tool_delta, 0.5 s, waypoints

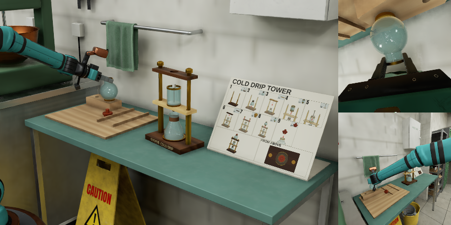R -298 528 2131, 76 43 49, -55 0 84, 43. Camera 1466, 0 31 95, 100 0 0

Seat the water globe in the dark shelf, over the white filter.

R457499479500499500490
